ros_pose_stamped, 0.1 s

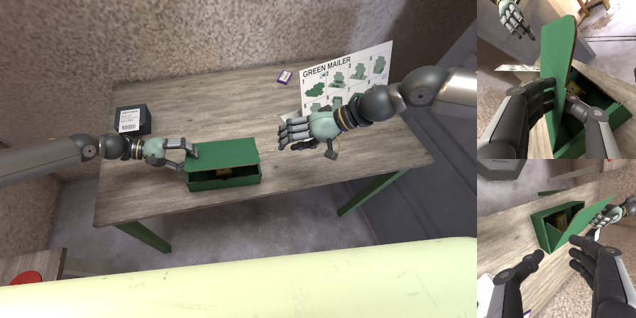R 474 -189 1027, 16 65 -74, 3 75 66, 40, tips 0 -29 145, 23 28 147, 0 28 147, -23 28 147. L 506 98 948, -5 -95 -31, -58 28 -76, 2, tips 0 11 143, 23 -9 145, 0 -9 145, -23 -10 146. Base. Head -6 58. Camera 122 -7 1540, 52 -5 -85, -10 -100 0
right_pose: {position: {x: 0.4744, y: -0.1888, z: 1.0267}, orientation: {x: 0.045, y: 0.933, z: 0.351, w: 0.069}}
right_gripper: {position: 0.0395}
right_thumb: {thumb_x: 0.0000, thumb_y: -0.0295, thumb_z: 0.1454}
right_index: {index_x: 0.0230, index_y: 0.0281, index_z: 0.1467}
right_middle: {middle_x: 0.0000, middle_y: 0.0278, middle_z: 0.1469}
right_ring: {ring_x: -0.0230, ring_y: 0.0282, ring_z: 0.1465}
left_pose: {position: {x: 0.5062, y: 0.0984, z: 0.9476}, orientation: {x: 0.231, y: -0.774, z: 0.554, w: 0.201}}
left_gripper: {position: 0.0022}
left_thumb: {thumb_x: 0.0000, thumb_y: 0.0108, thumb_z: 0.1432}
left_index: {index_x: 0.0230, index_y: -0.0088, index_z: 0.1449}
left_middle: {middle_x: 0.0000, middle_y: -0.0091, middle_z: 0.1450}
left_ring: {ring_x: -0.0230, ring_y: -0.0095, ring_z: 0.1456}
base: {forward: 0.0000, left: 0.0000, turn_left: 0.000}
head: {pan: -0.100, tilt: 1.018}

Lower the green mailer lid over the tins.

right_pose: {position: {x: 0.4757, y: -0.1531, z: 1.0359}, orientation: {x: 0.055, y: 0.924, z: 0.378, w: 0.022}}
right_gripper: {position: 0.0465}
right_thumb: {thumb_x: 0.0000, thumb_y: -0.0345, thumb_z: 0.1454}
right_index: {index_x: 0.0230, index_y: 0.0321, index_z: 0.1467}
right_middle: {middle_x: 0.0000, middle_y: 0.0327, middle_z: 0.1469}
right_ring: {ring_x: -0.0230, ring_y: 0.0322, ring_z: 0.1465}
left_pose: {position: {x: 0.5027, y: 0.0982, z: 0.9416}, orientation: {x: 0.220, y: -0.780, z: 0.557, w: 0.183}}
left_gripper: {position: 0.0000}
left_thumb: {thumb_x: 0.0000, thumb_y: -0.0130, thumb_z: 0.1293}
left_index: {index_x: 0.0230, index_y: 0.0047, index_z: 0.1390}
left_middle: {middle_x: 0.0000, middle_y: 0.0048, middle_z: 0.1390}
left_ring: {ring_x: -0.0230, ring_y: 0.0037, ring_z: 0.1398}
base: {forward: 0.0000, left: -0.0001, turn_left: 0.000}
head: {pan: -0.103, tilt: 1.018}
